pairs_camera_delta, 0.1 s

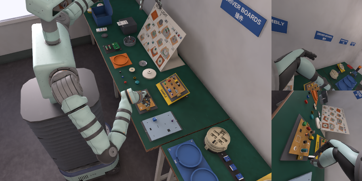R 73 71 1238, 52 63 58, 28 -76 58, 2, tips 13 28 104, 14 49 105, 6 37 53. L 74 -412 1082, 19 95 -23, -98 16 -14, 81, tips 13 10 103, 18 -89 104, 3 -89 105. Base. Camera 1056, -1 -65 -76

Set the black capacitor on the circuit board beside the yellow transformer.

R: position x=+5 y=-28 z=+23 rotation rx=+0.2 ry=+14.9 rz=+16.2 grip=-2 thumb thumb_x=+1 thumb_y=+10 thumb_z=-4 index index_x=+2 index_y=-10 index_z=-4 middle middle_x=+0 middle_y=+0 middle_z=+0 | L: position x=+1 y=-1 z=+2 rotation rx=-0.1 ry=+0.0 rz=+0.0 | base forward=+0 left=+0 turn_left=+0.0
